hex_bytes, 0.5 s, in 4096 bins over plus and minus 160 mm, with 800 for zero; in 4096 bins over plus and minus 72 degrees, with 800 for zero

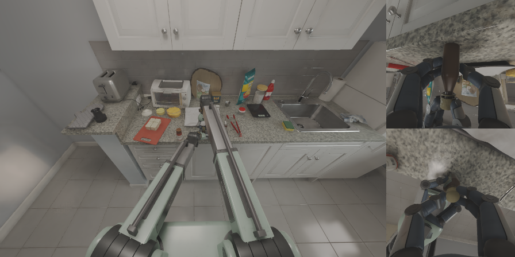R 76 670 692, 0 100 0, 92 0 40, 15, tips 0 -15 144, 12 18 146, -12 17 146. L 76 734 690, 30 64 70, -92 0 40, 26, tips 0 22 145, 12 -21 147, -12 -22 146. Camera 1689, 0 70 72, 100 0 0

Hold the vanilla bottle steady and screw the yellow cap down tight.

8158098078067FFC60FF3800800800800800800800800800800800800800800800E7E800800800800800800800800800
